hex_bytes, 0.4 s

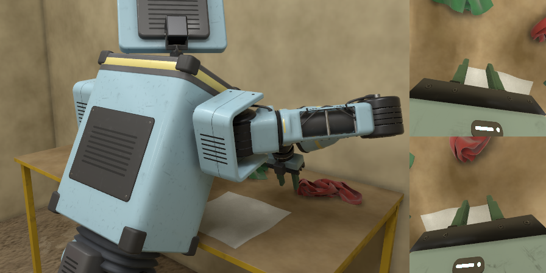R 281 474 1190, 27 91 33, 77 1 -64, 41. L 122 474 1326, 27 91 33, 77 0 -63, 40. Base. Camera 1366, 0 26 97, 100 -1 0

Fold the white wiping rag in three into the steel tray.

6477D49B87EC803828A1266A7FE9D37EC802828A22800800800
